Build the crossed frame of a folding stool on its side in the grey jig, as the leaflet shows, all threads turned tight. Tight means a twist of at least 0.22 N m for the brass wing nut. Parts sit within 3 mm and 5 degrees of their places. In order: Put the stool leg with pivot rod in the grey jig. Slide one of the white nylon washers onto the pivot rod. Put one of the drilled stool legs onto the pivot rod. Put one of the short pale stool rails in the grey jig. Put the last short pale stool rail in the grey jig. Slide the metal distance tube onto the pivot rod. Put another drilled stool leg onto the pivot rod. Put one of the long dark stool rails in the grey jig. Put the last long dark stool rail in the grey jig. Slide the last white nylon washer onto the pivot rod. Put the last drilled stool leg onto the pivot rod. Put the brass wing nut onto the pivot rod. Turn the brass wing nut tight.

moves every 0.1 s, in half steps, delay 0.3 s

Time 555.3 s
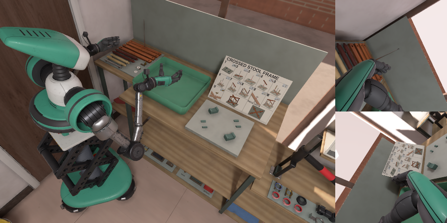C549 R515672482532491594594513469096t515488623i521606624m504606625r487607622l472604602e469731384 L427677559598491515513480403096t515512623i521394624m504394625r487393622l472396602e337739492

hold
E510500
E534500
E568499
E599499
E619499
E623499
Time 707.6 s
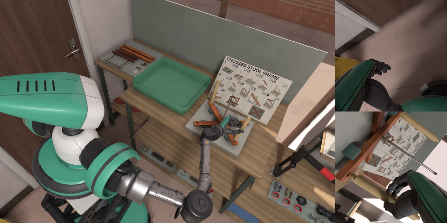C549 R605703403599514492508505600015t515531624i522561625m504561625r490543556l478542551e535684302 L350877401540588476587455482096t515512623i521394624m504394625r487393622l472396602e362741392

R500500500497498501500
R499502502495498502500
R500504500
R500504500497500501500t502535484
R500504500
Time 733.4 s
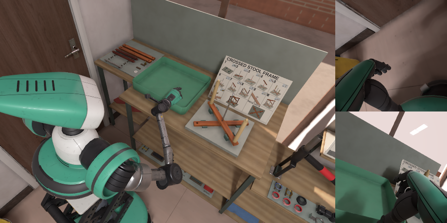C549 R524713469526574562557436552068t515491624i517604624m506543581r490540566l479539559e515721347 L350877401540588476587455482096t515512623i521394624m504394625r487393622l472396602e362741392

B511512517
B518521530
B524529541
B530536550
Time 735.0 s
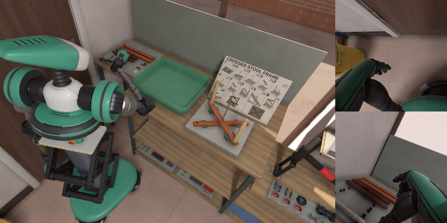C549 R426714567493574567525436573072t515488623i515606624m506544574r490540566l479539559e478721455 L307878424547588498585455526096t515512623i521394624m504394625r487393622l472396602e322741421

hold
Ri500496501 B500500500
R499500503494504502500t500506502i500489502
R494506509488506503500t500511501i500484500
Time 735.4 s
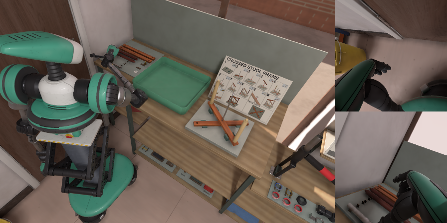C549 R409714576489574566520436574072t515488623i515606624m506544574r490540566l479539559e469721468 L300878425547588501583455532096t515512623i521394624m504394625r487393622l472396602e316741424

R495508510483508506500t500511501i500486495
R500506507481510507500t500511499i500488489
R499506510478512507500t500509496i501489484
R499510513475514509500t500511490i501489488
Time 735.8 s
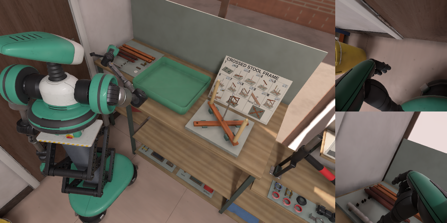C549 R410714576489576564522439576062t515493624i515595625m506544574r490540566l479539559e467720470 L300878425547588501583455532096t515512623i521394624m504394625r487393622l472396602e316741424

R495510515471516511500t500512483i501490493
R495512515469516510500t500510486i501490498e463474535
R496512517469516510500t501510491i501494499e474460541
R498512515469516510500t501510497i500496500e475456539
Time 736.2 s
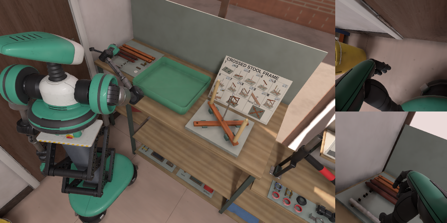C549 R410716577490584554531452582041t516505622i516579612m506544574r490540566l479539559e461718475 L301877425547588501584455532096t515512623i521394624m504394625r487393622l472396602e316741424

R498512515470516509500t500503499i500497499e469464534
R499514513472514508500t500505499i501491497m500500498r500500498l500500498
R498518511475512509500t501500500i500499500m500500501r500500501l501500500
R498522511478512507500t501503500m500500501r500500501l500500501
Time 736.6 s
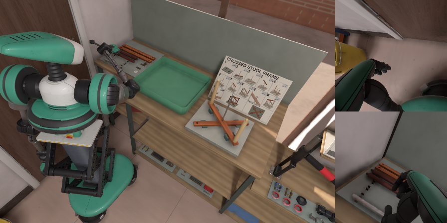C549 R409720580487594532545477586021t516520607i517569608m506544574r490540566l479539559e455711482 L301877425547588501584455532096t515512623i521394624m504394625r487393622l472396602e316741424

R500530507486508504500t500502499i500500501m500500501r500500501l500500501
R499534503492504503500t500508498i501492497m500500497r500500497l500500498
R500534500t500501500i500501500m501500500r499500500l501500500
R500526500m500500501r500500501l500500501
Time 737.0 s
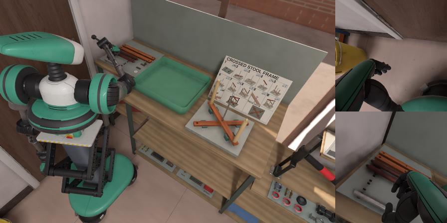C549 R408724583483597515555497584016t517524606i517566607m506544574r490540566l479539559e447706487 L301877425547588501584455532096t515512623i521394624m504394625r487393622l472396602e316741423

R500516500
hold
hold
hold
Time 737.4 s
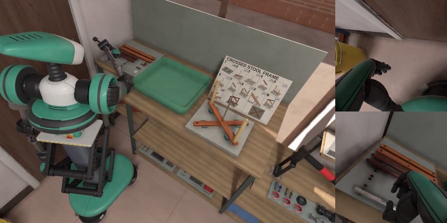C549 R408731583482598512556500583012t517527606i518565607m506544573r490540566l479539559e446707487 L301877425547588501584455532096t515512623i521394624m504394625r487393622l472396602e316741423

R500518500
R499536503500502500500
R499542503
R499534503
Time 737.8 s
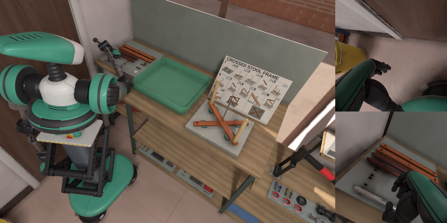C549 R408732583482598512556500583014t517526606i517567607m506544574r490540566l478539560e446707486 L301877425547588501584455532096t515512623i521394624m504394625r487393622l472396602e316741423

R500530500
R500524500
R500520500
R500514500
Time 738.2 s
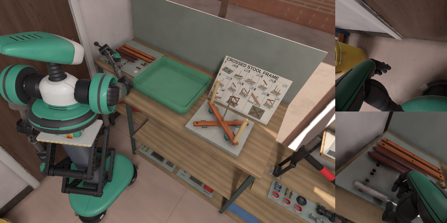C549 R408740584483598512557500582014t517526606i517567607m506544574r490540566l478539560e445710485 L301877425547588501584455532096t515512623i521394624m504394625r487393622l472396602e316741423

R500508500
hold
hold
Rt500505500i500495500
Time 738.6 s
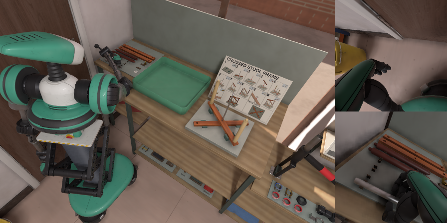C549 R408744584483598512557500582014t517526606i517567607m506544574r490540566l478539560e445711484 L301877425547588501584455532096t515512623i521394624m504394625r487393622l472396602e316741423

hold
hold
Ri500495500
Rt500502500i500495500
hold
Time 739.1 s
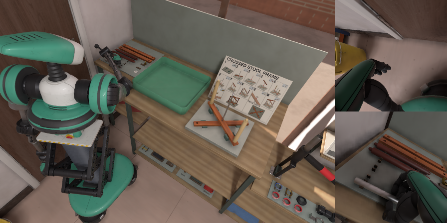C549 R408744584483598512557500582010t517529606i518564608m506544574r490540566l478539560e445711484 L301877425547588501584455532096t515512623i521394624m504394625r487393622l472396602e316741423

Rt500503500i500495500
Rt500499500i500495500
R500502500i500495500
Rt500501499i500498499l501500499
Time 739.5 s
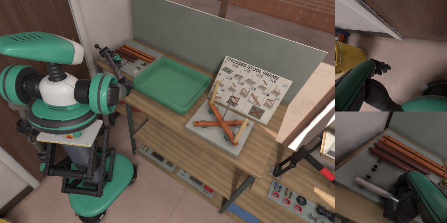C549 R408744584483598512557500582006t517531606i518560608m506544574r490540566l478539560e445711484 L301877425547588501584455532096t515512623i521394624m504394625r487393622l472396602e316741423

Rt501506498i501497497m500500498r500500498l501500498
Rt501509497i501494496m500500497r500500497l501500497
Rt501508497m500500497
Ri501493497m500500497r500500497l501500497
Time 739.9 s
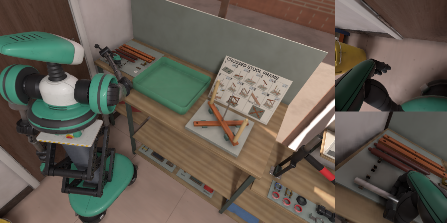C549 R408744584483598512557500582005t517530606i518556608m506544574r490540566l478539560e445711484 L301877425547588501584455532096t515512623i521394624m504394625r487393622l472396602e316741423

Rt500507497m500500497r500500497
Rm500500497l500500498
Ri502492496m500500497r500500497l500500498
R500488500
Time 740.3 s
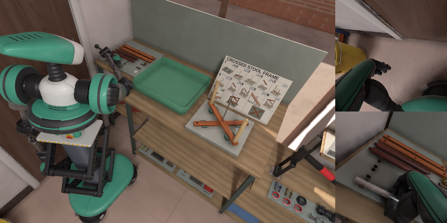C549 R408744583483598512557500582002t518534606i519557607m506544571r490540563l479539557e445711484 L301877425547588501584455532096t515512623i521394624m504394625r487393622l472396602e316741423

R501468502t501507497m500500497r500500497l500501498
R504442502499498498500
R506424501500498496500m500500497r499501498l500501498
R518420498501496487500
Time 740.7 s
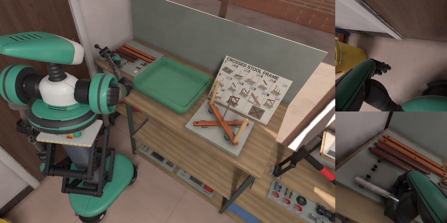C549 R408744583483598512557500582001t518534606i519557608m506544567r491540560l479539554e445711484 L301877425547588501584455532096t515512623i521394624m504394625r487393622l472396602e316741423

R535424495501494476500
R548432493499490465500i500492496m500501499r500501499l500501499
R551438494498490463500
R551444494500490462500
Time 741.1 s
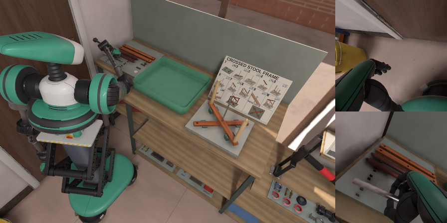C549 R409732584485598512556499583001t518534606i520557608m506544564r490540558l479541552e446706487 L301877425547588501584455532096t515512623i521394624m504394625r487393622l472396602e316741423

R552444493500488462500r500502499
R551444491500488462500e537472505
R552444493501490464500e538470504
R552446493499490465500
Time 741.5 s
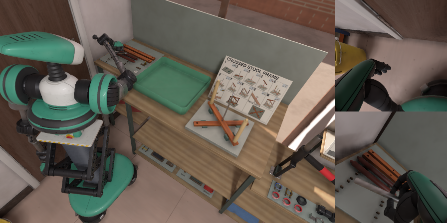C549 R421716582512599512547484587002t518534606i518557608m506545563r490541557l478542551e451701489 L301877425547588501584455532096t515512623i521394624m504394625r487393622l472396602e316741423

R552446493498490463500
R551446491500490462500
R552446493500488462500
R552448493501488464500
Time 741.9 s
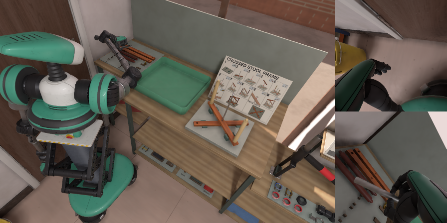C549 R433704581537592514533473590002t518534606i518557608m506545563r490543556l478542551e458695490 L301877425547588501584455532096t515512623i521394624m504394625r487393622l472396602e316741423

R554446492501490464500
R554446492500490462500
R554448492500490462500
R553448490501490464500
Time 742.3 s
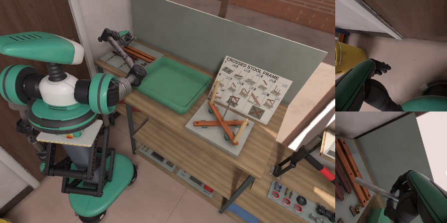C549 R445693579559578518517466592002t518534606i518557608m506545563r490543556l478542551e467691489 L301877425547588501584455532096t515512623i521394624m504394625r487393622l472396602e316741423

R553448490499490465500
R554448492498488463500e549474473
R557450492500488462500e552474469
R557448492501490464500
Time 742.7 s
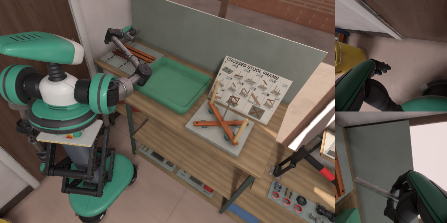C549 R457681578577559524500463593002t518534606i518557608m506545563r490543556l478542551e476687485 L301877425547588501584455532096t515512623i521394624m504394625r487393622l472396602e316741423

R556450491501490464500
R556446491501488464500
R557450489501488464500
R557450489501490464500
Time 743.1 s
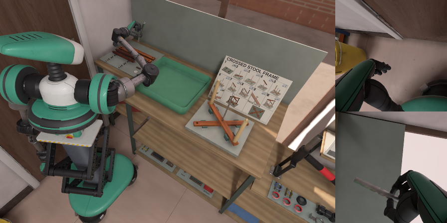C549 R469669576588537530482466592002t518534606i518557608m506545563r490543556l478542551e486682479 L301877425547588501584455532096t515512623i521394624m504394625r487393622l472396602e316741423

R558450491501490464500
R554452492500490467500
R548458490499490469500
R541466493500492474500
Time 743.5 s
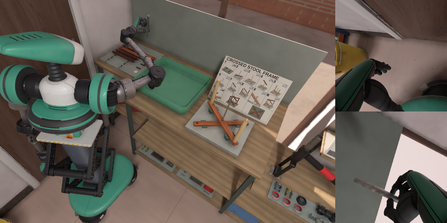C549 R481657575592512538466473590002t518534606i518557608m506545563r490543556l478542551e496678471 L301877425547588501584455532096t515512623i521394624m504394625r487393622l472396602e316741423

R533472496500494481500
R519482497500496488500
hold
R500498500
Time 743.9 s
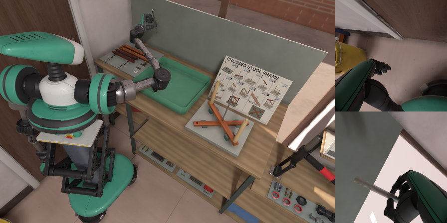C549 R491648573590493544456481588002t518534606i518557608m506545563r490543556l478542551e502676462 L301877425547588501584455532096t515512623i521394624m504394625r487393622l472396602e316741423

hold
hold
B499499497
B495495487
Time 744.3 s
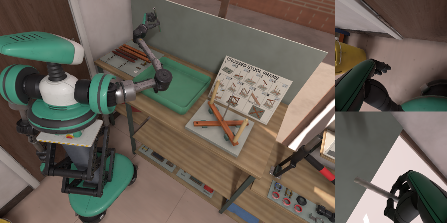C549 R494645573588486546453484587002t518534606i518557608m506545563r490543556l478542551e504675460 L301877425547588501584455532096t515512623i521394624m504394625r487393622l472396602e316741423

B489489473
B483484460
B478480448
B474477438
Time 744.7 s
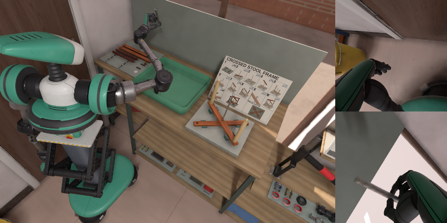C549 R499645570589486543455485588002t518534606i518557608m506545563r490543556l478542551e505675457 L302878426547588500584455530096t515512623i521394624m504394625r487393622l472396602e317741424

B470475431
B468473427
B468472425
B469473426
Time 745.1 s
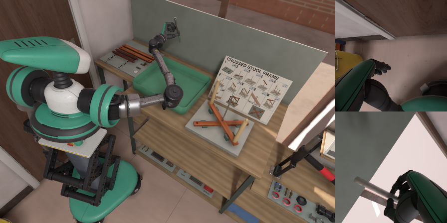C549 R526645542594487531468484593002t518534606i518557608m506545563r490543556l478542551e517675429 L311877427547588493588455518096t515512623i521394624m504394625r487393622l472396602e325741424

B471474431
B474477438
B478481448
B483485460
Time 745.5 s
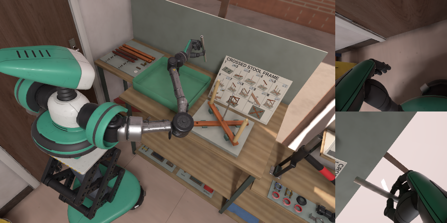C549 R560645493599487509488484598002t518534606i518557608m506545563r490543556l478542551e526675385 L324877428544588484589455498096t515512623i521394624m504394625r487393622l472396602e338741421

B490489474
B496495488
hold
hold
